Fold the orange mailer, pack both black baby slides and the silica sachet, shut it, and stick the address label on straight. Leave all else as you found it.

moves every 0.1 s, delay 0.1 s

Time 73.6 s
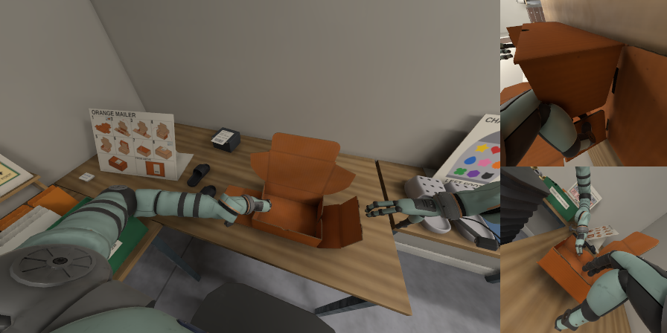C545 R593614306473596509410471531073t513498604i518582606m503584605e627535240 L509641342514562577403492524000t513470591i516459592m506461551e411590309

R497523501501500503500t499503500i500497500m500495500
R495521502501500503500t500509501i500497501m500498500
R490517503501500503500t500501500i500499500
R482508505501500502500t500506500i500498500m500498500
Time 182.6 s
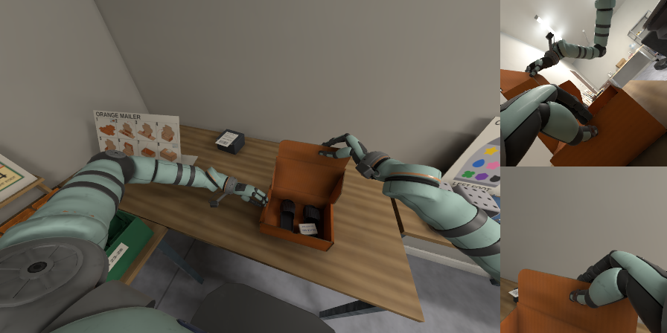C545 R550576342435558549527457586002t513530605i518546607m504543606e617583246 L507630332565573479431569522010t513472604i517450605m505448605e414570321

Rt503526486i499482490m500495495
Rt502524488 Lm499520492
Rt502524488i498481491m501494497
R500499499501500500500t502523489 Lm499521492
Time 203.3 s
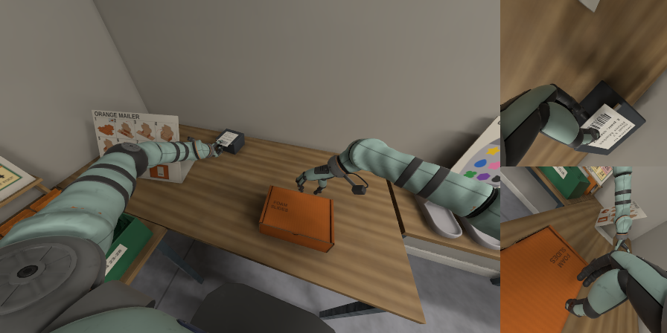C546 R546613333500600500406500534031t513517604i518561605m503561605e609562267 L460632421546500589500400500007t512475605i513446606m505464562e422567323

Lt500494500i501506500
Lt500495500i501506500
Lt500495500i501506500
Lt500494499i501506499
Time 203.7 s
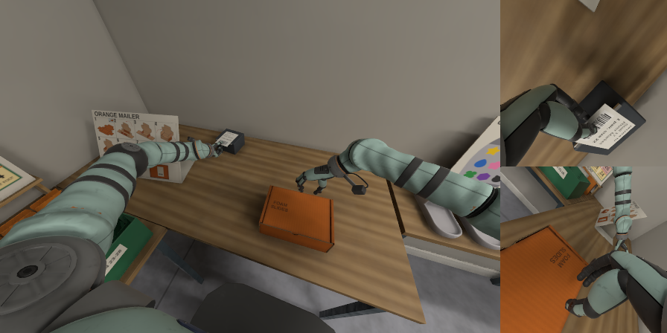C546 R546613333500600500406500534031t513517604i518561605m503561605e609562267 L460632421546500589500400500000t513468605i514453606m505464562e422567323

Lt501496498i501504498m500500499
L500496497t501493497i501507497m500500497
L498490491t501492497
L497485483i501508497m500500497
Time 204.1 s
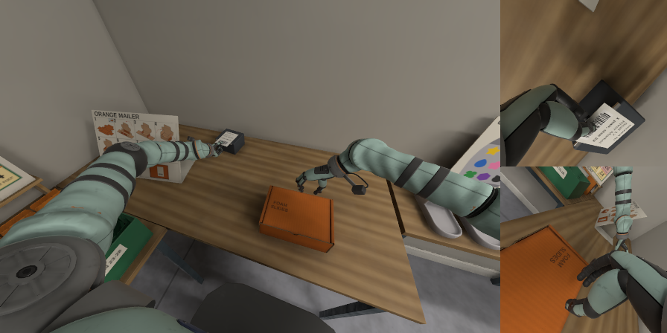C546 R546613333500600500406500534031t513517604i518561605m503561605e609562267 L460631421546500589500400500000t513466604i514455605m505464561e422567323

L499485476499499500500t500494498i501509496m500500497
L505483473499498500500i501508497
L515482466499496501500m500500497
L521482460498495501500e515457504
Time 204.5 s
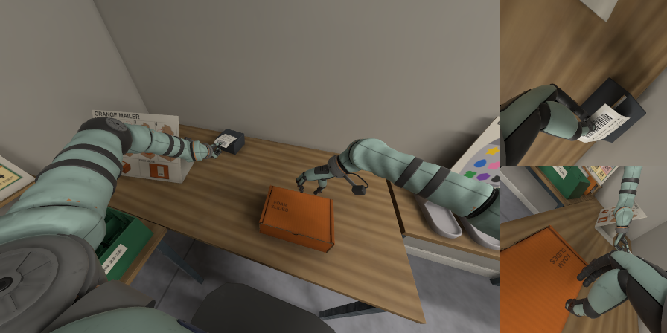C546 R546613333500600500406500534031t513517604i518561605m503561605e609562267 L461625411544500590499400501000t513465604i514456605m505463557e420551325

L523483457498494501500m500500497e509467500
L524484455498493501500e503477498
L525484455498494501500e500487498
L526486456498495501500m500499498e496495498
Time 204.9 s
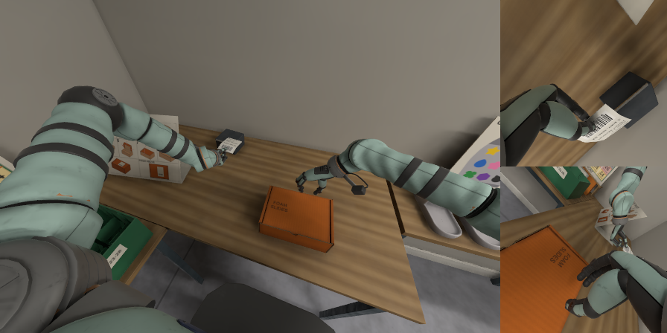C546 R546613333500600500406500534031t513517604i518561605m503561605e608563267 L470618392535504593501400504000t513465604i514456605m505463554e422535325

L528489460498496501500e501504501
L529494463498498501500e510504504
L530495466498499501500e518502506
L530497467498500501500e521502506
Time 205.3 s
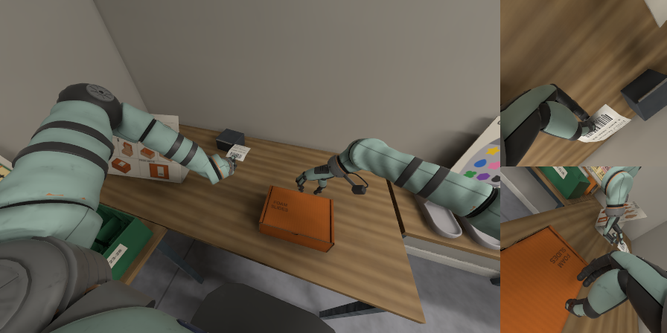C546 R546613333500600500406500534031t513517604i518561605m503561605e609563267 L483615375531507595502400507000t513465604i514456605m505462553e423534325

L529499467498500501500e525503507
Re499500501 L530498467498500500500
L529501467498500500500
L530496469498500500500
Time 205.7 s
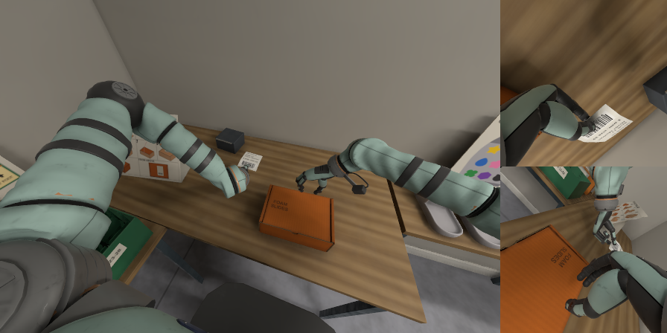C546 R546613333500600500406500534031t513517604i518561605m503561605e609563267 L496615360530511595503401510000t513465604i514456605m505462553e434535328

L528500467497500501500
L529498468498500501500
L529499468498500501500
L529499468498500501500
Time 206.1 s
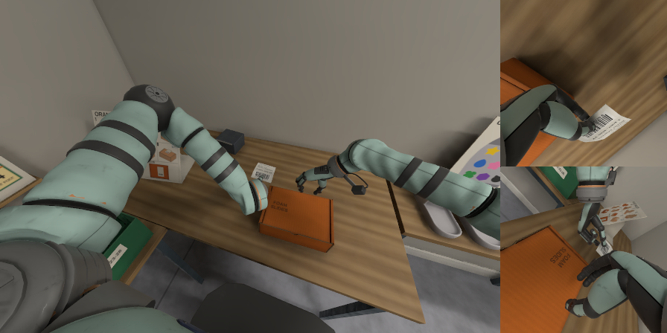C545 R546613333500600500406500534031t513517604i518561605m503561605e608562267 L509615346530514594504401514000t513465604i514456605m505462553e448537329

L529499468498500500500
L529499468498500500500
L528499468498500501500
L528499468497501501500
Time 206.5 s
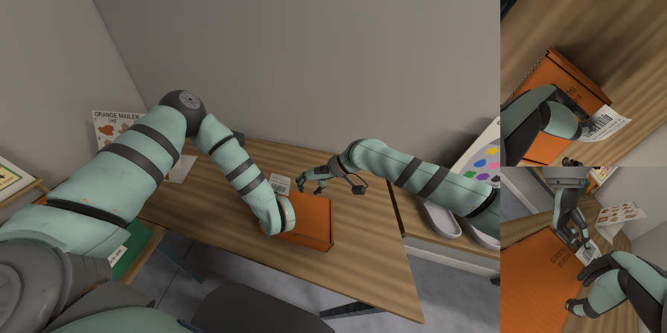C545 R546613333500600500406500534031t513517604i518561605m503561605e608562267 L522616332530518594505402517000t513465604i514456605m505462553e465539327

L528498468
L528499468498500500500
L529499467497500500500
L525498471
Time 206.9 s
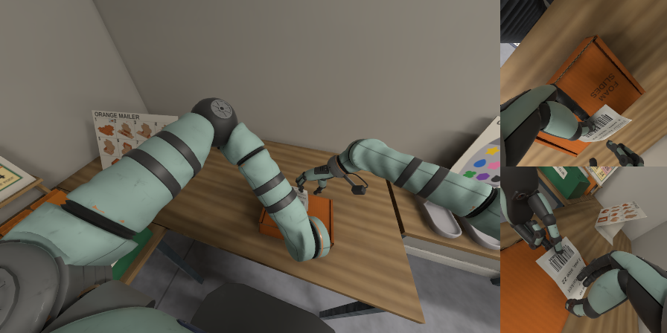C545 R546613333500600500406500534031t513517604i518561605m503561605e608562267 L535616318530521593507402520000t513465604i514456605m505462553e481541321

L512498484499500500500
L502499496
hold
hold
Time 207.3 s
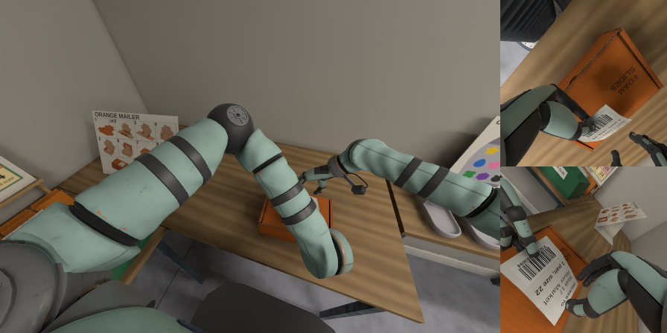C545 R546613333500600500406500534031t513517604i518561605m503561605e608563268 L540616313529523593507403522000t513465604i514456605m505462553e488541317

hold
hold
L498499499
hold
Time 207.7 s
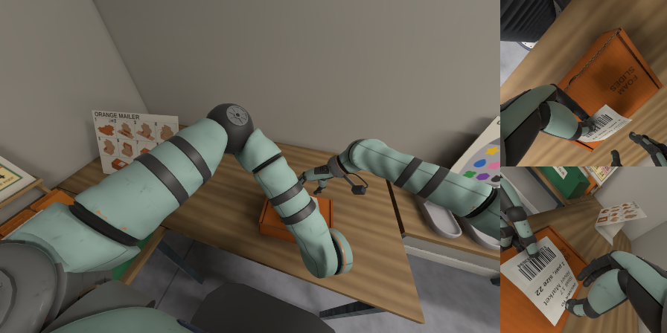C545 R546613333500600500406500534031t513517604i518561605m503561605e608563267 L540616313530523593507403522000t513465604i514456605m505462553e488541317

hold
L497502501494499497500
R499500499 L497504502488498494500t500495498
R498509499 L497506501487497495500
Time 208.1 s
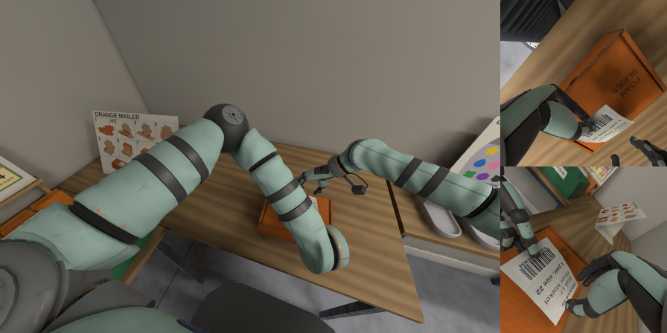C545 R546613333500600500406500534031t513517604i518561605m503561605e608563267 L539617313529528591503404528000t513465604i514456605m505462553e486542318

R498518498 L497507500489498497500
R499522497500501500500 L498508499492499499500m500500501
R500522497 L499508498493500501500t500495499i501506498
R499515497 L499508497494500502500
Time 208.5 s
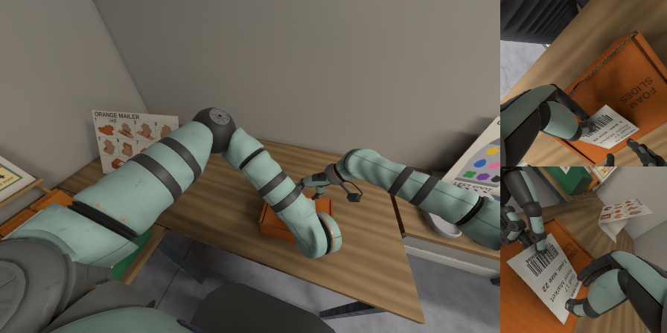C546 R546622332500600500406500534031t513517604i518561605m503561605e608567266 L539621313528541587499410543000t513466604i514457605m505462553e480546322

R499509498 L499508498495500502500
R499507499 L499504499
R499506500 L498500499499500500500
R499506500
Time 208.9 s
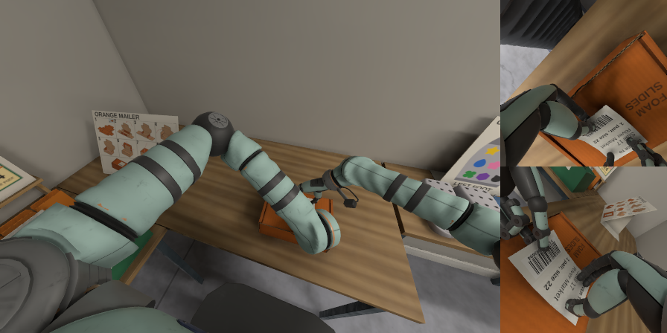C545 R546627332500600500406500534031t513517604i518561605m503561605e607571266 L538625312527547584502412548000t512465604i514456605m505462554e478548322

R499507499
R500507499
R500507499500500500500 Li501508497
hold
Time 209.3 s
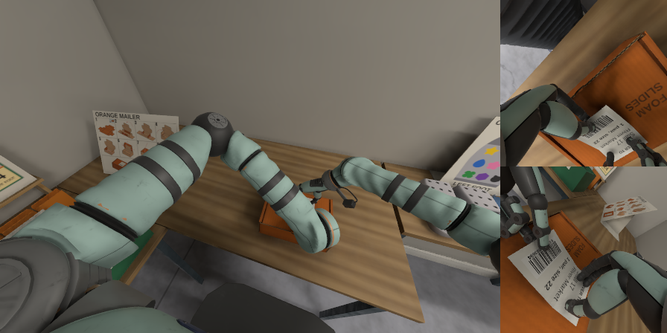C545 R546627333500600500406500534032t513517604i518561605m503561605e606571267 L539625313527547584501412548000t512466604i514456605m505462554e478549323

hold
Rt500505500i500497500m500499500
Rt500507499i500496499
hold
Rm500498500
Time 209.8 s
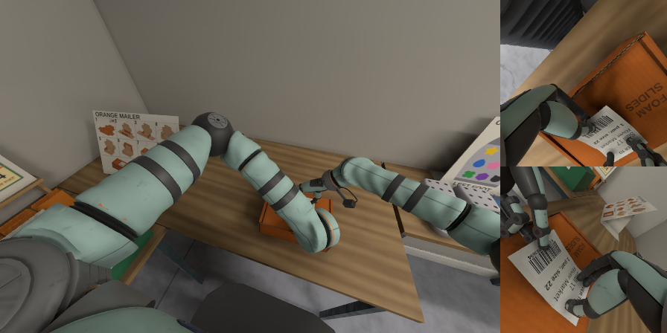C545 R546627333500600500406500534030t513517604i518559605m503561605e606571267 L539625313527547584501412548000t512466604i514457605m505462554e478549323

Lt500495498i501505498
L499498500t500498499i500502499
L499497501t500501500i500499500
L499496502i500499500
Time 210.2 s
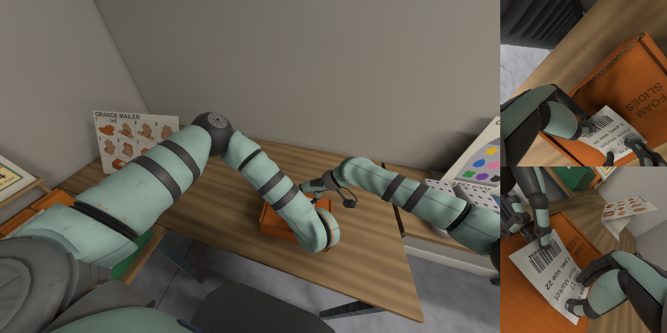C545 R546627333500600500406500534029t513518604i518557604m503561604e606571267 L538625313527547584501412548000t512466604i514456605m505462554e478548323

L499496502t500502500i500498500
Rt500505500i500500501 L499496502t500503500i500497500
Ri500501501 L499496501t500506500i499494500m500500501
Rm500499501 L498497497t501507500i499491500m500502503
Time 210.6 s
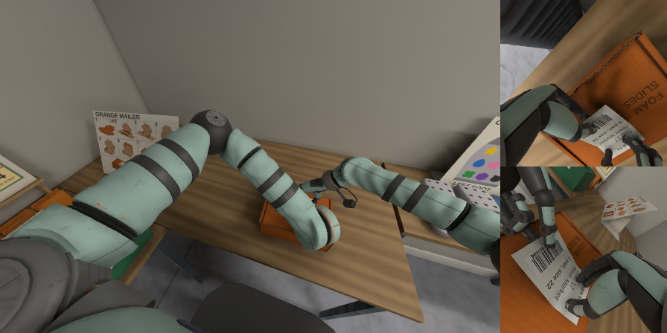C545 R546627333500600500406500534028t513518604i518557605m503560604e606571267 L539623314527547584501412548000t512469604i514454605m505462554e477548324

Rt500504500i500502500 L497499493i499492499m500500503
Rt500503500m500501501 L496499489i499494499m500502504
Ri500503501 L495498486t500501500m500500505
Rt498500500 L495498486
